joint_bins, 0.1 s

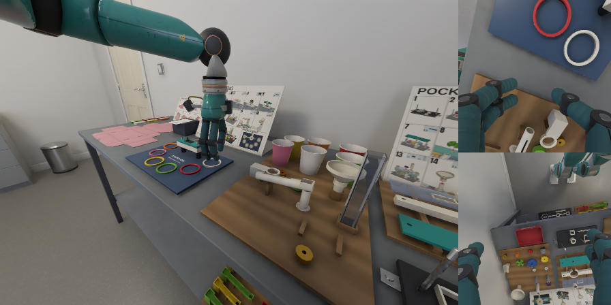R joints 99 103 -54 124 124 -107 -39, 284 -332 370, 0 0 -100, 0 100 0, 126, tips 0 -75 146, 12 74 147, -12 74 147. L joints 65 84 -63 108 -90 79 68, 416 367 104, 0 1 -100, 88 47 0, 42, tips 0 30 146, 12 -30 147, -12 -29 146. Torso joints 480. Base. Head 46 24. Camera 172 66 270, 64 66 -41, 72 -70 0

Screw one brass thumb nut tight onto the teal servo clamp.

128 128 128 128 128 128 128 255 128 128 128 128 128 128 128 128 128 131 119 128 137 123 132 156 86 128 128 128 128 128 128 128 128 128 128 128 128 128 128 128
